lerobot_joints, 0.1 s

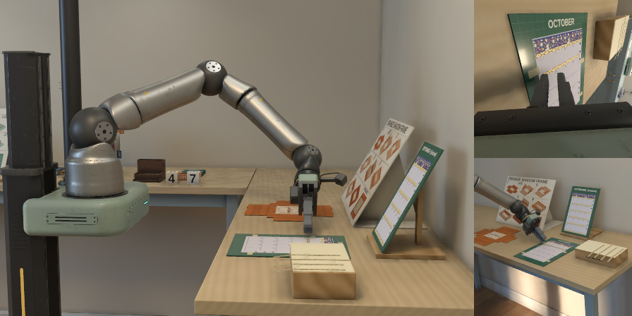R joints -47 66 -48 93 -7 48 21, 577 -28 833, 0 -77 -64, -1 -64 77, 13. Torso joints 510. Camera 545 -1537 1178, -9 99 -12, 100 9 0
{"j1.pos": -47.1, "j2.pos": 66.1, "j3.pos": -47.9, "j4.pos": 93.3, "j5.pos": -6.6, "j6.pos": 48.0, "j7.pos": 21.4, "grip.pos": 12, "t1.pos": 509.9}

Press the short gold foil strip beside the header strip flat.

{"j1.pos": -47.2, "j2.pos": 68.7, "j3.pos": -49.4, "j4.pos": 93.3, "j5.pos": -7.9, "j6.pos": 47.5, "j7.pos": 22.7, "grip.pos": 12, "t1.pos": 509.9}
